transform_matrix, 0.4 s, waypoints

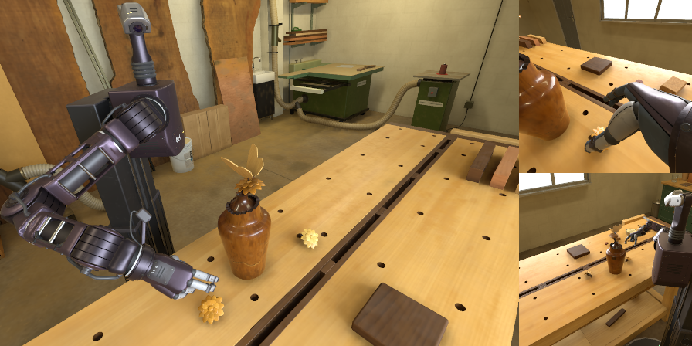R 257 -475 151, 26 59 -76, 86 -51 -10, 73, tips 13 -3 105, 20 82 106, 5 82 105, -9 34 56, -18 33 50. Camera 413 -886 607, -3 88 -47, 100 1 -4
matrix: 0.448 0.856 0.258 0.257 0.627 -0.507 0.592 -0.475 0.637 -0.103 -0.764 0.151; gripper: 0.073; thumb: 0.013 -0.003 0.105; index: 0.020 0.082 0.106; middle: 0.005 0.082 0.105; ring: -0.009 0.034 0.056; little: -0.018 0.033 0.050

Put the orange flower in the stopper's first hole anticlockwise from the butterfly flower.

matrix: 0.335 0.932 0.137 0.264 0.759 -0.353 0.547 -0.491 0.558 -0.079 -0.826 0.078; index: 0.020 0.081 0.105; middle: 0.005 0.081 0.105; ring: -0.009 0.033 0.055; little: -0.017 0.033 0.050
